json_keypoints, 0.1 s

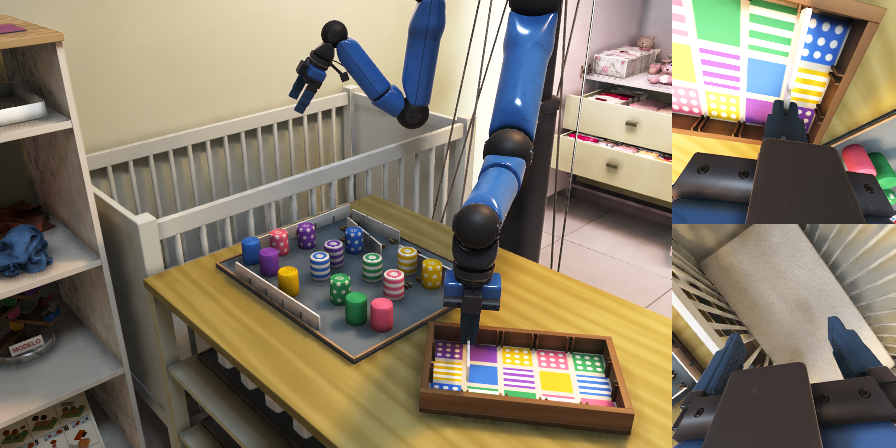R 405 -394 1050, 46 -25 -85, -23 -96 16, 94. L 489 585 858, -2 -3 -100, 80 -60 0, 3. Base. Camera 1108 1369 1555, -38 -82 -43, -90 43 -3
{"right": {"points": [350.4, -364.1, 1152.3, 418.4, -339.5, 1040.8, 392.0, -448.9, 1058.9]}, "left": {"points": [491.8, 588.9, 977.5, 498.2, 578.1, 857.6, 479.7, 591.8, 857.6]}, "base": [0.0, 0.0, 0.000]}

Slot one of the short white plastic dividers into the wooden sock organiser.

{"right": {"points": [350.1, -364.9, 1152.2, 418.0, -340.3, 1040.7, 391.6, -449.7, 1058.7]}, "left": {"points": [492.7, 589.3, 974.2, 498.5, 580.0, 854.3, 482.1, 592.1, 854.3]}, "base": [-0.1, 0.1, 0.000]}
